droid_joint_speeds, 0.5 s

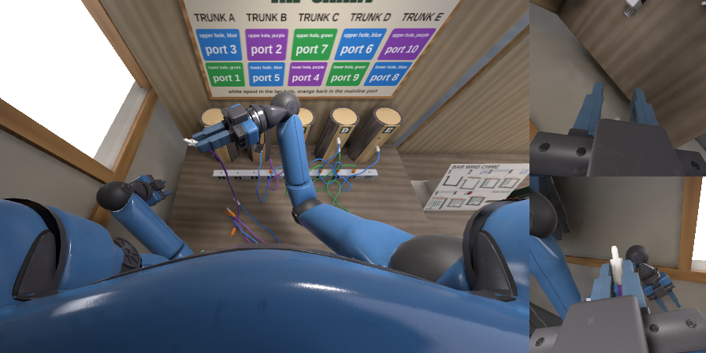R joints -23 27 117 95 -94 -36, 348 142 1423, -50 87 0, 87 50 0, 14. L joints 42 -8 140 19 -108 -90, 373 381 1120, 49 1 -87, -74 -53 -42, 36. Torso joints 831. Base. Head 0 62. Camera 94 0 1738, 47 0 -88, 0 -100 0

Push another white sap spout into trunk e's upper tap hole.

[0.00, 0.53, 0.02, 0.03, 0.05, 0.55, 1.00, 0.00, 0.00, 0.00, 0.00, 0.00, 0.00, 0.61, 0.000, 0.000, 0.000, 0.000, 0.00, 0.00]
